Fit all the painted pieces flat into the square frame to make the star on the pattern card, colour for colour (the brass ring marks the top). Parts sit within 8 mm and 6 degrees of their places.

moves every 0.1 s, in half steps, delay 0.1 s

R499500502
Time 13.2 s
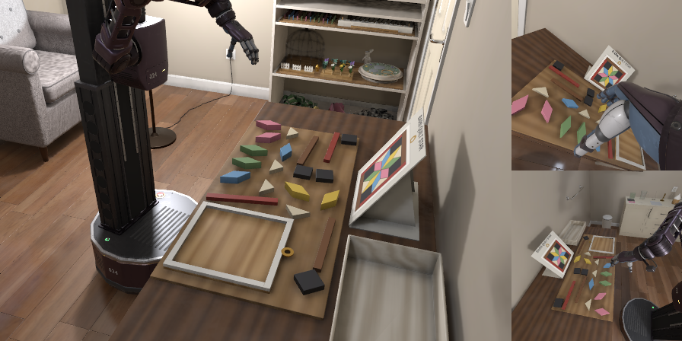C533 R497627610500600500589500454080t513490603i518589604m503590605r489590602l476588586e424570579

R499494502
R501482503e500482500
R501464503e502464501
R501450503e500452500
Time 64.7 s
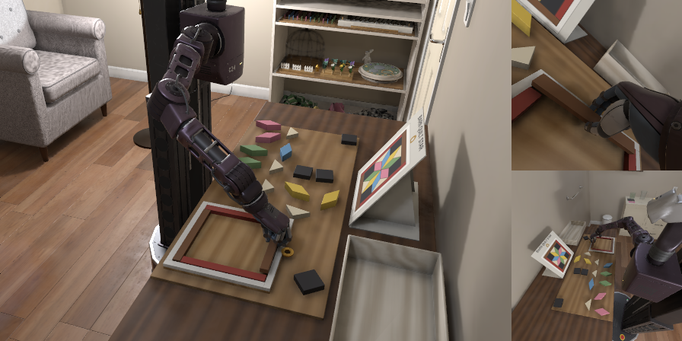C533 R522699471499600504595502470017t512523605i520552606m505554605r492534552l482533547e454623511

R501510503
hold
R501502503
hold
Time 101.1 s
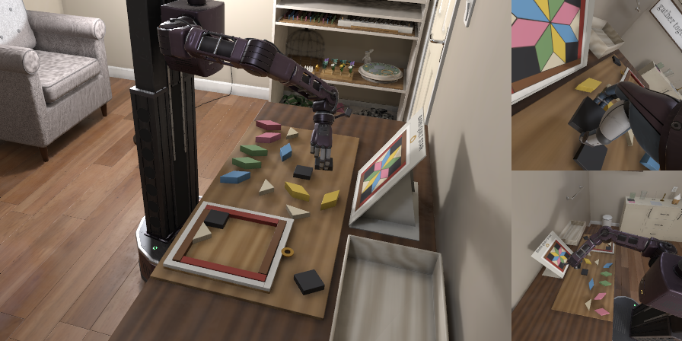C533 R561687551501600501487501401052t513506605i520571606m505571605r491534552l482533547e507607558

R435486411504508502500
R435494411503506499500
R432498412503506499500
R432500412503506499500
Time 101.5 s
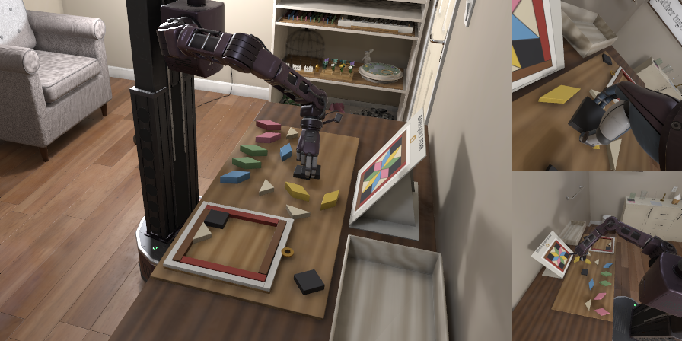C533 R548685532501600503483503402052t513506605i520571606m505571605r491534552l482533547e495603546

R434500413503506499500
R434498413503506499500
R434498413503506499500
R435498411503506499500e428516461
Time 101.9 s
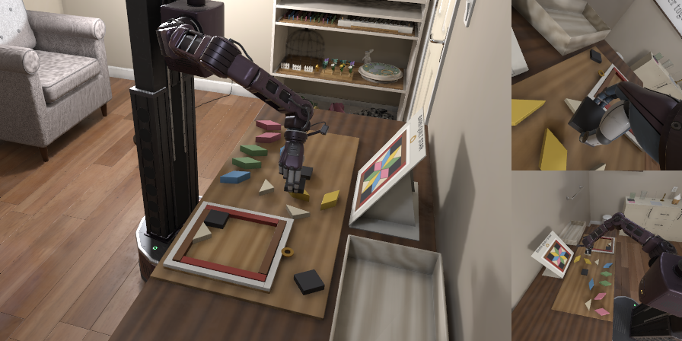C533 R534685514502600506479506402052t513506605i520571606m505571605r491534552l482533547e481603536

R435498411503506499500e428522465
R434504413503508499500e430530470
R435514416e440534477
R444524426500506500500e455540484
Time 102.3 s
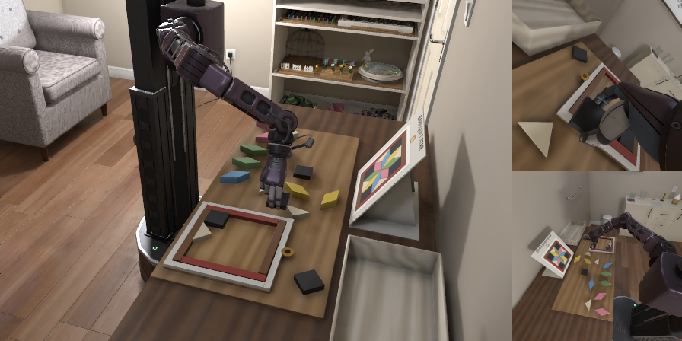C533 R521687496503600508474508404052t513506605i520571606m505571605r491534552l482533547e468609530

R456534443500504500500e472540494
R472534465e488532497
R487528485e498526499
R496518498
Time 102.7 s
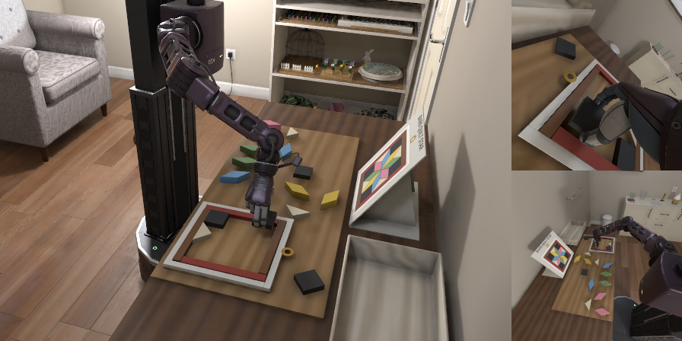C533 R515694487503600508473509404052t513506605i520571606m505571605r491534552l482533547e464615529

hold
R501500503501500498500
hold
R499498502
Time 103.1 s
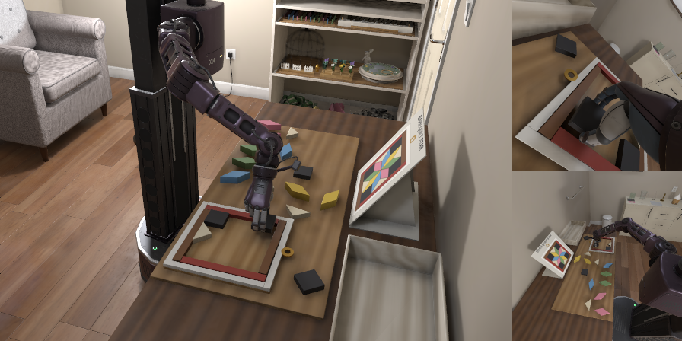C533 R515695487503600509473509404052t513506605i520571606m505571605r491534552l482533547e464616529

hold
R498500504
R500504504
R501514503
R499522502
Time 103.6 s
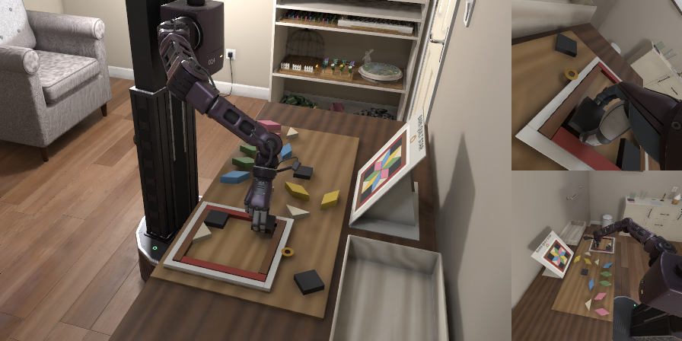C533 R515696487503600509473509404052t513506605i520571606m505571605r491534552l482533547e465617529

R499520502
R499514502
R501508503
R501506503
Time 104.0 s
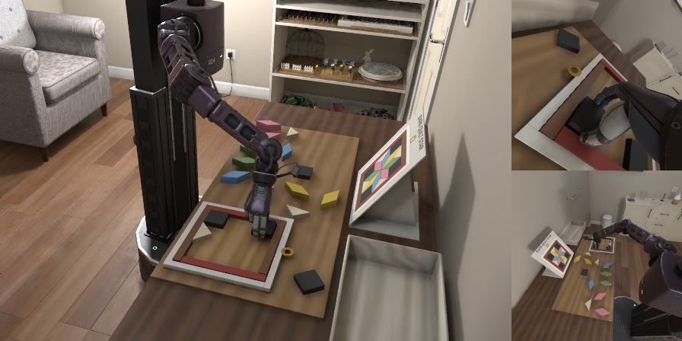C533 R515700487503600509473509404052t513506605i520571606m505571605r491534552l482533547e466619529

R503502503
R505500504
R506500505
R505500502t500504500i500499500m500498500
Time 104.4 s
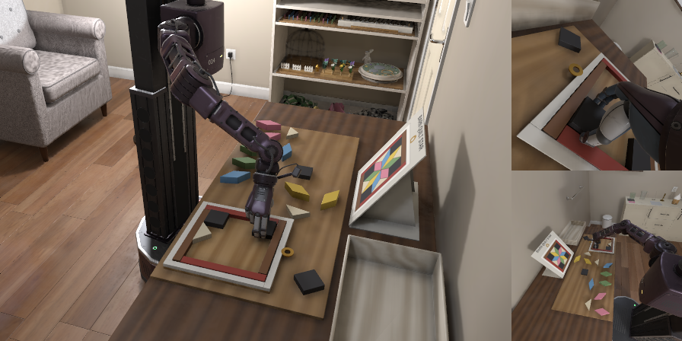C533 R516700487504600509473509404052t512506605i520571606m505571605r491534552l482533547e467620530

Rt500501500m500499500
Rt501499500i500501500m500501500
Rt501497500i500503500m500503500
hold
